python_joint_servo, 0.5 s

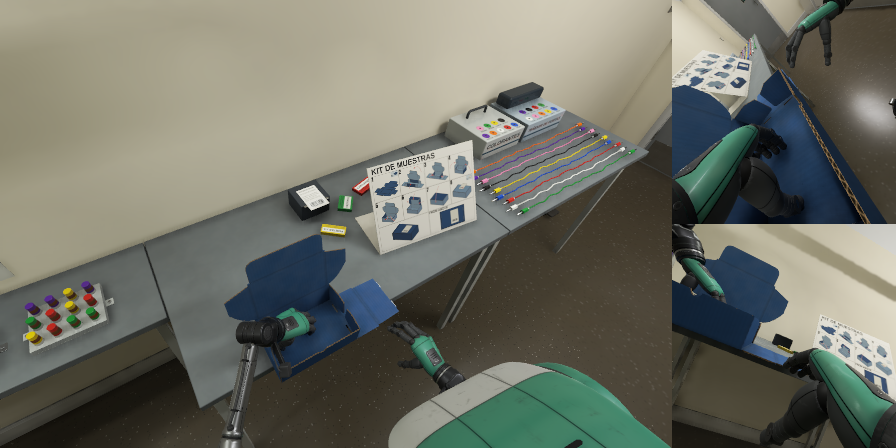R joints -38 11 2 127 1 1 22, 388 -210 779, 69 22 -69, 72 -14 68, 92, tips 15 -6 124, 21 100 125, 4 100 125, -13 100 122, -27 99 105. L joints 50 24 -43 87 67 -72 -52, 540 33 818, 16 0 -99, -7 100 -2, 70, tips 15 -5 125, 21 -89 126, 4 -89 125, -12 -89 122, -28 -91 108. Torso joints 227. Base. Camera 129 196 1752, 57 -38 -73, -53 -85 3
right.servo_j([-0.663, 0.184, 0.029, 2.211, 0.015, 0.024, 0.390])
right.gripper.move(0.092)
right.move_thumb(0.015, -0.006, 0.124)
right.move_index(0.021, 0.100, 0.125)
right.move_middle(0.004, 0.100, 0.125)
right.move_ring(-0.013, 0.100, 0.122)
right.move_little(-0.027, 0.099, 0.105)
left.servo_j([0.867, 0.420, -0.745, 1.514, 1.167, -1.261, -0.907])
left.gripper.move(0.070)
left.move_thumb(0.015, -0.005, 0.125)
left.move_index(0.021, -0.089, 0.126)
left.move_middle(0.004, -0.089, 0.125)
left.move_ring(-0.012, -0.089, 0.122)
left.move_little(-0.028, -0.091, 0.108)
torso.move(0.227)
base.move(0.000, 0.000, 0.000)

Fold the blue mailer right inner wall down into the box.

right.servo_j([-0.407, 0.225, -0.100, 1.835, 0.496, 0.370, -0.208])
right.gripper.move(0.075)
right.move_thumb(0.015, 0.008, 0.127)
right.move_index(0.021, 0.091, 0.127)
right.move_middle(0.004, 0.096, 0.125)
right.move_ring(-0.013, 0.096, 0.122)
right.move_little(-0.029, 0.097, 0.106)
left.servo_j([0.835, 0.419, -0.737, 1.479, 1.191, -1.227, -0.954])
left.gripper.move(0.069)
left.move_thumb(0.024, -0.006, 0.125)
left.move_little(-0.027, -0.091, 0.109)
